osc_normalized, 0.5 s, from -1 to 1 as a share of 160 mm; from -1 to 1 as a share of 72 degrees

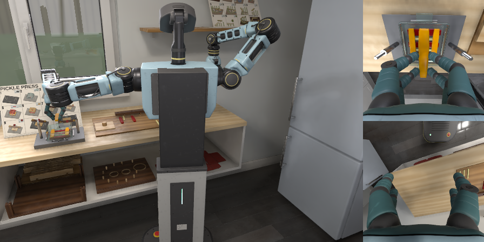R 348 -218 317, 0 0 -100, 0 100 0, 112, tips 19 -66 131, 19 66 131, -19 66 131, -19 -66 131. L 272 641 144, 0 0 -100, 29 -96 0, 17, tips 19 17 131, 19 -16 131, -19 -16 130, -19 16 131. Base. Camera -1078 95 656, 92 -9 -38, -9 -100 1

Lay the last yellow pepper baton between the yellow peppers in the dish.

[0.000, 0.000, 0.000, 0.000, 0.000, 0.000, -1.00, 0.000, 0.000, 0.000, 0.000, 0.000, 0.000, 0.000, 0.000, 0.000, 0.000, 0.000, 0.000, -0.008, -0.001, -0.417, -0.001, 0.005, 0.000, 0.97, 0.000, 0.000, 0.000, 0.000, 0.000, 0.000, 0.000, 0.000, 0.000, 0.000, 0.000, 0.000, 0.000, 0.000, 0.000]
